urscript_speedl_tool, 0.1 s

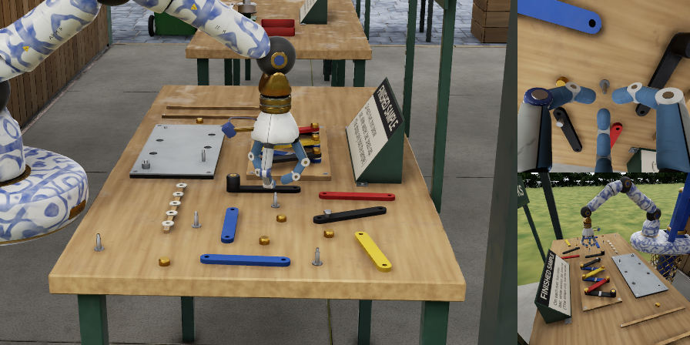R 30 583 1571, -1 100 0, 31 0 95, 24, tips 0 -20 133, 17 10 133, -17 10 133. Base. Camera 1491, 0 34 94, 100 0 0

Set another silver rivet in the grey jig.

speedl(in_tool([0.000, 0.000, 0.000, 0.00, 0.00, 0.00]), a=5)
rq_move(212)
set_thumb([0.000, 0.000, 0.000])
set_index([0.000, 0.000, 0.000])
set_middle([0.000, 0.000, 0.000])
set_base([0.000, 0.000, 0.00])
